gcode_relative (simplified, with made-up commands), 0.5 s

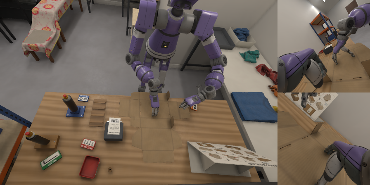R 462 -17 14, 4 0 -100, 96 28 4, 96, tips 13 -14 121, 21 105 124, 4 107 125, -12 107 122. L 474 162 122, 19 -37 -91, -46 78 -42, 0, tips 21 -44 81, 17 -48 125, 6 -43 74, -10 -41 66. Base. Camera 922 -210 937, -54 5 -84, -9 99 12

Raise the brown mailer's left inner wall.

T1 G91 G1 X0.0 Y0.0 Z0.0 A0.0 B0.0 C0.0 S90.1
T2 G91 G1 X-16.9 Y95.2 Z-25.6 A-1.5 B-2.3 C-1.8 S0.0
